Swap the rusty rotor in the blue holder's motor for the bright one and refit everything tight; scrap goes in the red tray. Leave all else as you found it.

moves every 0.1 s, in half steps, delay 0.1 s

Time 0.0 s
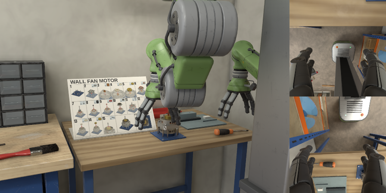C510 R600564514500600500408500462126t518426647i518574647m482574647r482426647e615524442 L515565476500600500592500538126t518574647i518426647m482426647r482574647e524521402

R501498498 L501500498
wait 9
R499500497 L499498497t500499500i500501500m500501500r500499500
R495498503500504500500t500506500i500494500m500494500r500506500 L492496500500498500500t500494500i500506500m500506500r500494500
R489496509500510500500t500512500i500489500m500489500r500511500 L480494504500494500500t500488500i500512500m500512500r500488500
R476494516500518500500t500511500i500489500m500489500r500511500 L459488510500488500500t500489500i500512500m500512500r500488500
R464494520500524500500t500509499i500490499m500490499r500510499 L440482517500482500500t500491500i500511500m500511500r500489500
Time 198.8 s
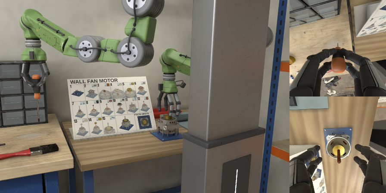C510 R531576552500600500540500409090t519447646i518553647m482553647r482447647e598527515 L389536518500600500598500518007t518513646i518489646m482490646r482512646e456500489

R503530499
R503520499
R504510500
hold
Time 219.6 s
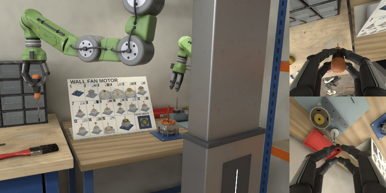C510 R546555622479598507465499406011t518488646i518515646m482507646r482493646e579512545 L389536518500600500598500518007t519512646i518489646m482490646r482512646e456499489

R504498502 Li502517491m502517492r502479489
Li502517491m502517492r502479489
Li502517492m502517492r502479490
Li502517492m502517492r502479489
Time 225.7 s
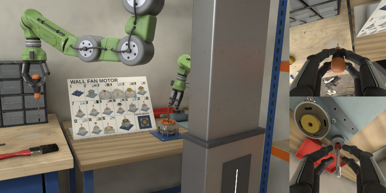C510 R547578623479598508464500407022t518481646i518519646m482518647r482481647e580520543 L389536518500600500598500518007t518513646i518489646m482489646r482512646e456499489

R503420499 Li502518491m502517491r502479490
R501418494500502500500 Lt499491497i502518492m502517492r502479490
R496440473500514500500 Li502518492m502517492r502479490
R488468453500526500500 Lt499491496i502518491m502517492r502479490
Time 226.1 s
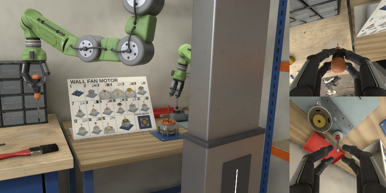C510 R547561622479597509462501408022t518481646i518519646m482518647r482481647e580515542 L389536518500600500598500518007t518513646i518489646m482490646r482512646e456499489

R480488456500534500500 Li502518491m502517492r502479490
R469496473499538502500 Li502518491m502517492r502479490
R461500484501538503500 Li502518491m502517492r502479490
R456500489502538501500 Li502518491m502517492r502479490
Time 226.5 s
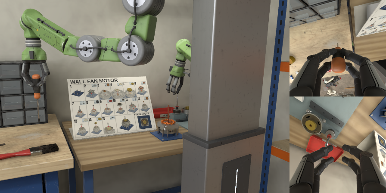C510 R542559614482597514440501420022t518481646i518519646m482518647r482481647e580514535 L389536518500600500598500518007t519513646i518489646m482490646r482512646e456499489

R451498486500538500500 Li502518491m502517492r502479490
R450500474499536502500 Li502518492m502517492r502479490
R469498443501534503500e508512468 Li502518492m502517492r502479490e499498502
R490498410502534501500e529516440 Li502518491m502517492r502479490
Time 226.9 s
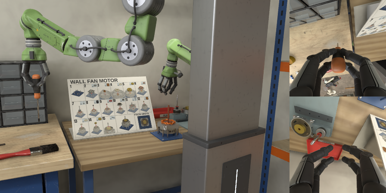C510 R531559610487597519420501440022t518481646i518519646m482518647r482481647e579514531 L389536518500600500598500518007t519513646i518489646m482490646r482512646e456499489

R509498392502532501500 Li502518491m502517492r502479490
R521496389501530503500 Li502518491m502517492r502479490
R531500392499528502500 Li502518491m502517492r502479490
R534500398499528502500 Li502518491m502517492r502479490
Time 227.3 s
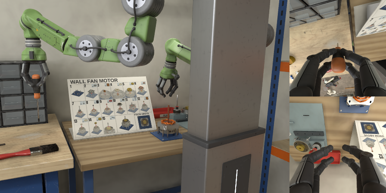C510 R533558588491597524408501460022t518481646i518519646m482518647r482481647e592514516 L389536518500600500598500518007t519513646i518489646m482490646r482512646e456499489

R518500413500532500500 Li502518491m502517492r502479490
R501500424500536500500 Li502518491m502517492r502479490
R488500431499536502500 Li502518491m502517492r502479490
R487500433497536501500 Li502518491m502517492r502479490
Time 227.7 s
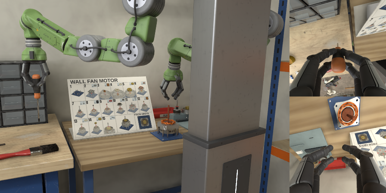C510 R535558570496596527401501484022t518481646i518519646m482518647r482481647e602514513 L389536518500600500598500518007t519513646i518489646m482490646r482512646e456499489

R489500438498534499500 Li502518491m502517492r502479490
R491500448500528500500 Li502518491m502517492r502479490
R494500463499520502500 Li502518491m502517492r502479490
R497500476499512502500 Li502518491m502517492r502479490
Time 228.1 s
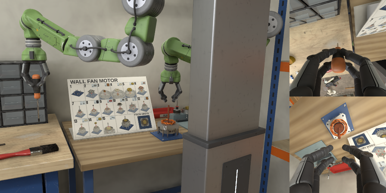C510 R533558558502596527400500506022t518481646i518519646m482518647r482481647e603514517 L389536518500600500598500518007t519513646i518489646m482490646r482512646e456499489

R499500488498506499500 Li502518491m502517492r502479490
R502500496498502499500 Li502518491m502517492r502479490
Li502518491m502517492r502479490
Li502518491m502517492r502479490
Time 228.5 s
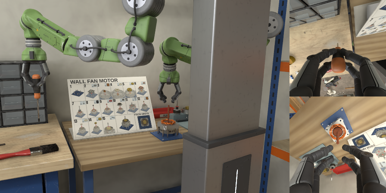C510 R532558556503596527401500511022t518481646i518519646m482518647r482481647e603514518 L389536518500600500598500518007t519513646i518489646m482490646r482512646e456499489

R503500499 Li502518491m502517492r502479490
R503512499 Li502518491m502517492r502479490
R503524499 Li502518491m502517492r502479490
R503532499 Li502518491m502517492r502479490
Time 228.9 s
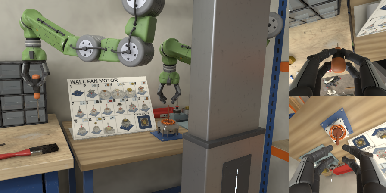C510 R532561556503596526401500511022t518481646i518519646m482518647r482481647e603515518 L389536518500600500598500518007t519513646i518489646m482490646r482512646e456499489

R503536499 Li502518491m502517492r502479490
R503532499 Li502518491m502517492r502479490
R503526499 Li502518491m502517492r502479490
R503514499 Li502518491m502517492r502479490
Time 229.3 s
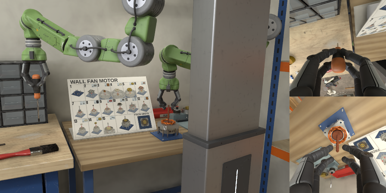C510 R532568556503596526401501511022t518481646i518519646m482518647r482481647e603517517 L389536518500600500598500518007t519513646i518489646m482490646r482512646e456499489

R503504499 Li502518491m502517492r502479490
Li502518491m502517492r502479490
Li502518491m502517492r502479490
Rt500502501i500498501m500497500r500503500 Li502518491m502517492r502479490
Rt500504501i500496501m500495500r500505500 Li502518491m502517492r502479490
Rt500505500i500496500m500495500r500505500 Li502518491m502517492r502479490
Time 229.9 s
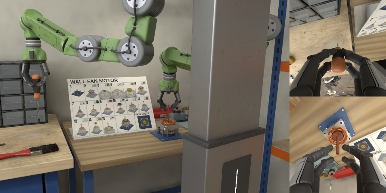C510 R532568556503596526401500510021t518482647i518519647m482517647r482483647e604517517 L389536518500600500598500518007t519513646i518489646m482490646r482512646e456499489

Rt500506500i500494500m500495500r500505500 Li502518491m502517492r502479490
Rt500506500i500494500m500495500r500505500 Li502518491m502517492r502479490
Rt500505500i500495500m500495500r500506500 Li502518491m502517492r502479490
Rt500506500i500494500m500495500r500506500 Li502518491m502517492r502479490
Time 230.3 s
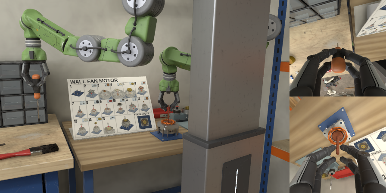C510 R532568556503596526401500510007t518489647i518512647m482511647r482489647e604517517 L389536518500600500598500518007t519513646i518489646m482490646r482512646e456499489

Rt500501500i500499500m500494500r500506500 Li502518491m502517492r502479490
Rt500502499i500497499m500498499r500502499 Li502518491m502517492r502479490
Rt500506496i500490495m500493496r500507496 Li502518491m502517492r502479490
Rt500511495i500484493m500488493r500512493 Li502518491m502517492r502479490
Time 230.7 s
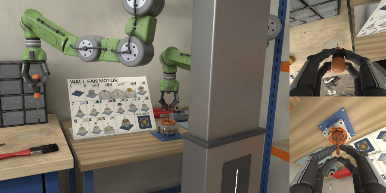C510 R532568556503596526401500510004t518491647i518511647m482507646r482494646e604517517 L389536518500600500598500518007t519513646i518489646m482490646r482512646e456499489

Rt500513494i500482491m500485492r500515492 Li502518491m502517492r502479490
Li502518491m502517492r502479490
Ri500483492 Li502518491m502517492r502479490
Rt500510496i500485494m500489495r500511495 Li502518491m502517492r502479490
Rt500506497i500490496m500494497r500507497 Li502518491m502517492r502479490
Rt500505498i500492497m500495498r500505498 Li502518491m502517492r502479490
R503498499 Li502518491m502517492r502479490
R503490499 Li502518491m502517492r502479490
R503482499 Li502518491m502517492r502479490
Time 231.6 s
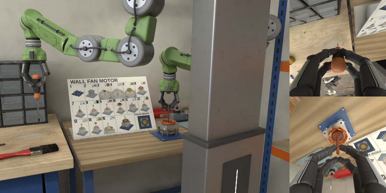C510 R532568556503596526401500510004t518491647i518511647m482506646r482494646e604517517 L389536518500600500598500518007t519513646i518489646m482490646r482512646e456499489

R501476498t500507497i500491496m500494497r500506497 Li502518492m502517492r502479490
R501472498i500490496m500493497r500507497 Li502518492m502517492r502479490
R503468499t500509496i500488495m500491496r500509496 Li502518491m502517492r502479490
R503466499i500487494m500490495r500510495 Li502518491m502517492r502479490
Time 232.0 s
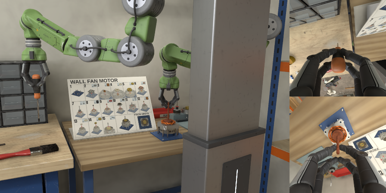C510 R532563556503596526401500510004t518491647i518511647m482506645r482494646e603515517 L389536518500600500598500518007t519513646i518489646m482490646r482512646e456499489

R503460499t500511495i500485493m500488494r500512494 Li502518491m502517492r502479490
R503450499t500512494i500483492m500487493r500513493 Li502518491m502517492r502479490
R502440501m500486493r500514493 Li502518491m502517492r502479490
R503438511500504500500 Li502518491m502517492r502479490
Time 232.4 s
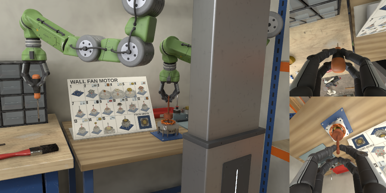C510 R532554556503596526401500510003t518492646i518510647m482506645r482495645e601513518 L389536518500600500598500518007t519513646i518489646m482490646r482512646e456499489

R504458549500518500500 Li502518491m502517492r502479490
R505484586500530500500 Li502518491m502517492r502479490
R506496607500536500500 Li502518491m502517492r502479490
R507498614500538500500 Li502518492m502517492r502479490
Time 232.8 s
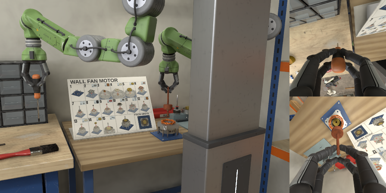C510 R532547568507597525403500525002t518492646i518510647m482506645r482495645e591512519 L389536518500600500598500518007t519513646i518489646m482490646r482512646e456499489

R504498615502538501500 Li502518492m502517492r502479490
R499498614502538501500 Li502518491m502517492r502479490
R493498614502538501500 Li502518491m502517492r502479490
R487498613503538499500 Li502518491m502517492r502479490
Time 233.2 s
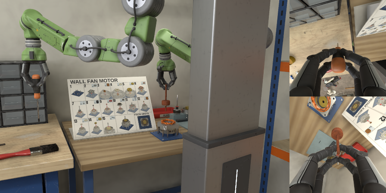C510 R532547593514597522414501551002t518492646i518510647m482506645r482495645e576510532 L389536518500600500598500518007t519513646i518489646m482490646r482512646e456499489

R479498611504538500500 Li502518491m502517492r502479490
R471496609504538502500 Li502518491m502517492r502479490
R465496608504536502500 Li502518491m502517492r502479490
R460498608502536501500 Li502518491m502517492r502479490
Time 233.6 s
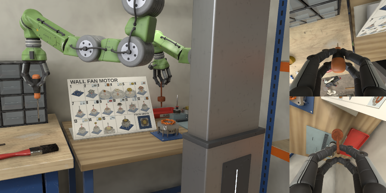C510 R527547617520596517432501573002t518492646i518510647m482506645r482495645e561504551 L389536518500600500598500518007t519513646i518489646m482490646r482512646e456499489

R459502605502538501500 Li502518491m502517492r502479490
R460508599504536502500 Li502518491m502517492r502479490
R468528576505526503500 Li502518492m502517492r502479490
R479546550503516504500 Li502518492m502517492r502479490
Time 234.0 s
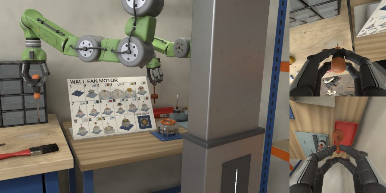C510 R519549638525596511454502589002t518492646i518510647m482506645r482495645e549495571 L389536518500600500598500518007t519513646i518489646m482490646r482512646e456499489

R493548523503508504500 Li502518491m502517492r502479490
R499532506 Li502518491m502517492r502479490
R502516496 Li502518491m502517492r502479490
R502504496502500501500 Li502518491m502517492r502479490
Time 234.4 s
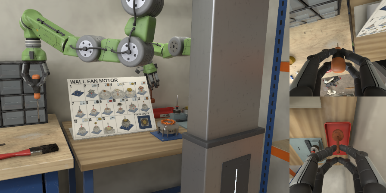C510 R516558643525596510459501591002t518492646i518510647m482506645r482495645e547497574 L389536518500600500598500518007t519513646i518489646m482490646r482512646e456499489

Li502518491m502517492r502479490
Li502518491m502517492r502479490
R502498501 Li502518491m502517492r502479490
R504508500 Li502518491m502517492r502479490
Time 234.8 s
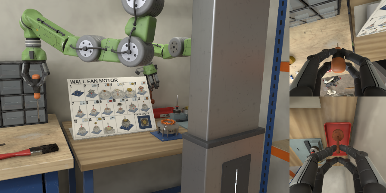C510 R516559643525596511459500591002t518492646i518510647m482506645r482495645e547497574 L389536518500600500598500518007t519513646i518489646m482490646r482512646e456499489

R507520499 Li502518491m502517492r502479490
R509534500 Li502518492m502517492r502479490
R511542501500502500500 Li502518492m502517492r502479490
R509538500 Li502518491m502517492r502479490
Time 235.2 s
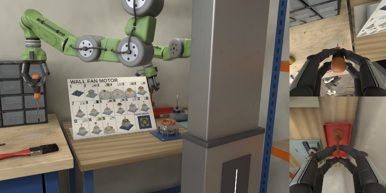C510 R517565643525596511459500591002t518492646i518510647m482506645r482495645e548500574 L389536518500600500598500518007t519513646i518489646m482490646r482512646e456499489

R506524501 Li502518491m502517492r502479490
R511512501501500503500t500511495i500482491 Li502518491m502517492r502479490
R521506504 Li502518491m502517492r502479490
R534506509 Li502518491m502517492r502479490
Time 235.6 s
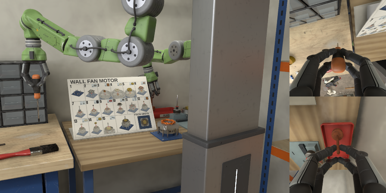C510 R519570644524596511460500591002t518492646i518510646m482506645r482495645e549502574 L389536518500600500598500518007t519513646i518489646m482490646r482512646e456499489

R545510514 Li502518491m502517492r502479490
R548514516 Li502518491m502517492r502479490
R545520517 Li502518491m502517492r502479490
R544524516 Li502518492m502517492r502479490
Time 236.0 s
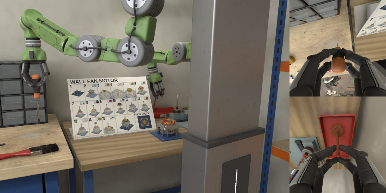C510 R527572647524597511460500591002t518492646i518510646m482506645r482495645e553504575 L389536518500600500598500518007t519513646i518489646m482490646r482512646e456499489

R542526515 Li502518492m502517492r502479490
R538528513 Li502518491m502517492r502479490
R536528514i500489495 Li502518491m502517492r502479490
R534530513 Li502518491m502517492r502479490
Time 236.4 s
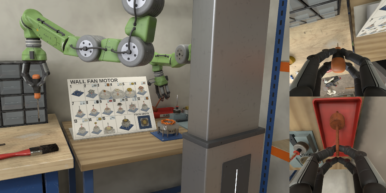C510 R535578651524597510460500591000t518495645i518505644m482506645r482495645e557506577 L389536518500600500598500518007t519513646i518489646m482490646r482512646e456499489

R533532510 Li502518491m502517492r502479490
R531534509 Li502518491m502517492r502479490
R528534510 Li502518491m502517492r502479490
R527536509 Li502518491m502517492r502479490
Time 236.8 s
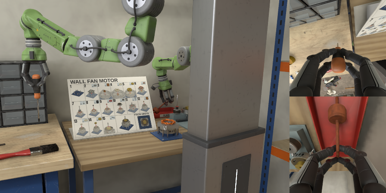C510 R542585654524596510460500592000t518494646i518505644m482506645r482495645e559508579 L389536518500600500598500518007t519513646i518489646m482490646r482512646e456499489

R523538507 Li502518491m502517492r502479490
R518532505e501492516 Li502518492m502517492r502479490
R512524502 Li502518492m502517492r502479490
R507512499 Li502518491m502517492r502479490
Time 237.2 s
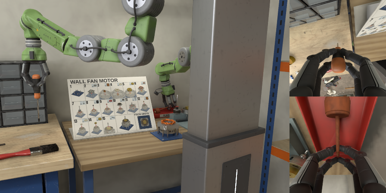C510 R546593656524596510460500591000t518494646i518505644m482506645r482495645e560508582 L389536518500600500598500518007t519513646i518489646m482490646r482512646e456499489

Li502518491m502517492r502479490
Li502518491m502517492r502479490
Li502518491m502517492r502479490
R501500498m500486494 Li502518491m502517492r502479490
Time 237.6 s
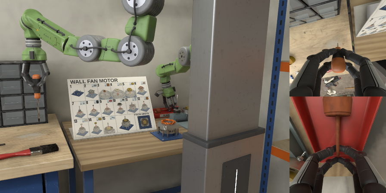C510 R546594656524596511460500591000t518494646i518505644m482506645r482495645e560508582 L389536518500600500598500518007t519513646i518489646m482490646r482512646e456499489

Rt500504497i500494497m500492496r500507496 Li502518491m502517492r502479490
Rt500495500i500504501m500503500r500496500 Li502518491m502517492r502479490
Rt500488501i500512502m500511501r500488501 Li502518491m502517492r502479490
Ri500513503m500512502r500488502 Li502518491m502517492r502479490
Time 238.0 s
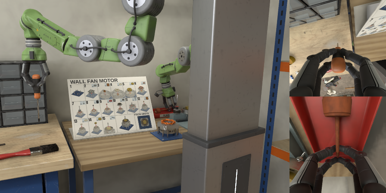C510 R546595656524596511460500591004t518489646i518509645m482509645r482491645e560508582 L389536518500600500598500518007t519513646i518489646m482490646r482512646e456499489

Rr500491501 Lt499490496i502518491m502517492r502479490
Li502518491m502517492r502479490
Ri500502500 Li502518491m502517492r502479490
R504498497 Li502518491m502517492r502479490
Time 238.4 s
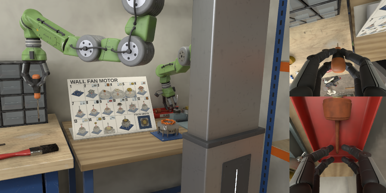C510 R546595656524596511460500591020t518482647i518518647m482518647r482482646e560508582 L389536518500600500598500518007t519513646i518489646m482490646r482512646e456499489

Li502518491m502517492r502479490
Li502518491m502517492r502479490
Li502518491m502517492r502479490
Li502518491m502517492r502479490
R501496498 Li502518491m502517492r502479490
R501486498 Li502518491m502517492r502479490
R504474497 Li502518491m502517492r502479490
R510462489500494500500 Li502518491m502517492r502479490
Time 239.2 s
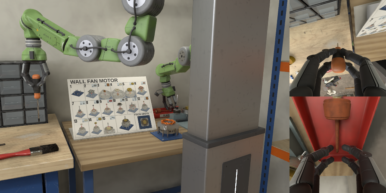C510 R546592656524596511459500591020t518482647i518518647m482518647r482482646e560508581 L389536518500600500598500518007t519513646i518489646m482490646r482512646e456499489

R519452481500486500500 Li502518491m502517492r502479490
R531448466500474500500 Li502518491m502517492r502479490
R542448454500466500500 Li502518491m502517492r502479490
R543448448498462499500 Li502518491m502517492r502479490
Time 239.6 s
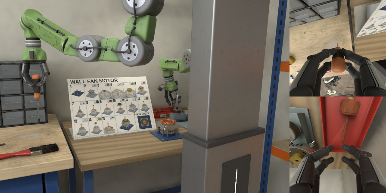C510 R552582650522596515444499583020t518482647i518518647m482518647r482482646e567513568 L389536518500600500598500518007t519513646i518489646m482490646r482512646e456499489

R535446446498460499500 Li502518491m502517492r502479490
R523448447499460497500 Li502518491m502517492r502479490
R511448445499462497500 Li502518491m502517492r502479490
R498448443498462499500 Li502518491m502517492r502479490
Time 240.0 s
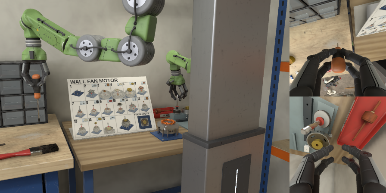C510 R556570639517596521423500564020t518482647i518518647m482518647r482482646e573516553 L389536518500600500598500518007t519513646i518489646m482490646r482512646e456499489

R489448443498462499500 Li502518491m502517492r502479490
R486454445498464499500 Li502518491m502517492r502479490
R485460451497470501500 Li502518491m502517492r502479490
R489472465497478501500 Li502518491m502517492r502479490
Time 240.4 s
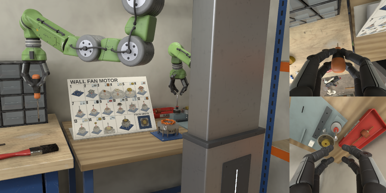C510 R553560627511596525409500542020t518482647i518518647m482518647r482482646e576515543 L389536518500600500598500518007t519513646i518489646m482490646r482512646e456499489

R494484481500486500500 Li502518491m502517492r502479490
R497494492500494500500 Li502518491m502517492r502479490
Li502518491m502517492r502479490
Li502518491m502517492r502479490
